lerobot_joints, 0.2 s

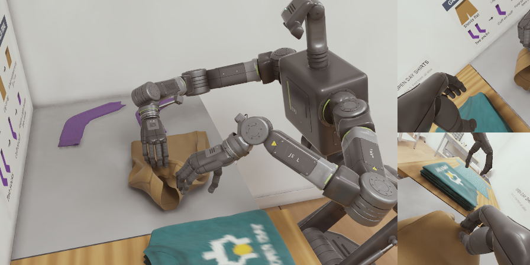R joints 86 23 -64 73 104 -68 -43, 573 9 908, 1 22 -98, 7 97 22, 0, tips 17 49 120, 23 61 127, 4 58 125, -12 52 122, -27 53 109. L joints 82 68 -52 117 65 -70 36, 536 281 992, 25 -6 -97, -95 20 -26, 59, tips 15 -10 124, 21 -84 126, 4 -84 125, -13 -84 122, -28 -86 109. Torso joints 189. Base. Camera 789 1277 1746, -22 -84 -50, -96 29 -5
{"right_j1.pos": 85.7, "right_j2.pos": 22.5, "right_j3.pos": -63.9, "right_j4.pos": 73.2, "right_j5.pos": 104.3, "right_j6.pos": -67.9, "right_j7.pos": -42.7, "right_grip.pos": 0, "right_thumb_x.pos": 16.9, "right_thumb_y.pos": 49.4, "right_thumb_z.pos": 119.6, "right_index_x.pos": 22.6, "right_index_y.pos": 61.0, "right_index_z.pos": 126.5, "right_middle_x.pos": 4.2, "right_middle_y.pos": 57.9, "right_middle_z.pos": 125.2, "right_ring_x.pos": -12.5, "right_ring_y.pos": 51.9, "right_ring_z.pos": 121.8, "right_little_x.pos": -27.4, "right_little_y.pos": 53.4, "right_little_z.pos": 109.3, "left_j1.pos": 82.5, "left_j2.pos": 68.0, "left_j3.pos": -51.8, "left_j4.pos": 117.4, "left_j5.pos": 65.3, "left_j6.pos": -70.0, "left_j7.pos": 35.8, "left_grip.pos": 62, "left_thumb_x.pos": 14.8, "left_thumb_y.pos": -10.0, "left_thumb_z.pos": 124.3, "left_index_x.pos": 21.1, "left_index_y.pos": -83.9, "left_index_z.pos": 125.6, "left_middle_x.pos": 3.6, "left_middle_y.pos": -84.2, "left_middle_z.pos": 125.3, "left_ring_x.pos": -12.5, "left_ring_y.pos": -84.2, "left_ring_z.pos": 121.7, "left_little_x.pos": -27.9, "left_little_y.pos": -86.1, "left_little_z.pos": 109.3, "t1.pos": 189.2, "forward.pos": 0.0, "left.pos": 0.0, "turn_left.pos": 0.0}

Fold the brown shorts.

{"right_j1.pos": 85.3, "right_j2.pos": 24.5, "right_j3.pos": -61.8, "right_j4.pos": 74.1, "right_j5.pos": 106.3, "right_j6.pos": -68.4, "right_j7.pos": -43.8, "right_grip.pos": 0, "right_thumb_x.pos": 21.5, "right_thumb_y.pos": 79.1, "right_thumb_z.pos": 99.6, "right_index_x.pos": 19.1, "right_index_y.pos": 31.3, "right_index_z.pos": 112.3, "right_middle_x.pos": 4.9, "right_middle_y.pos": 46.0, "right_middle_z.pos": 119.6, "right_ring_x.pos": -13.0, "right_ring_y.pos": 52.1, "right_ring_z.pos": 121.7, "right_little_x.pos": -27.3, "right_little_y.pos": 53.4, "right_little_z.pos": 109.3, "left_j1.pos": 82.4, "left_j2.pos": 68.0, "left_j3.pos": -51.8, "left_j4.pos": 117.4, "left_j5.pos": 65.3, "left_j6.pos": -70.0, "left_j7.pos": 35.8, "left_grip.pos": 62, "left_thumb_x.pos": 14.9, "left_thumb_y.pos": -10.3, "left_thumb_z.pos": 124.3, "left_index_x.pos": 21.1, "left_index_y.pos": -84.1, "left_index_z.pos": 125.6, "left_middle_x.pos": 3.6, "left_middle_y.pos": -84.4, "left_middle_z.pos": 125.4, "left_ring_x.pos": -12.5, "left_ring_y.pos": -84.8, "left_ring_z.pos": 121.7, "left_little_x.pos": -27.8, "left_little_y.pos": -86.1, "left_little_z.pos": 109.3, "t1.pos": 189.4, "forward.pos": 0.0, "left.pos": 0.0, "turn_left.pos": 0.0}
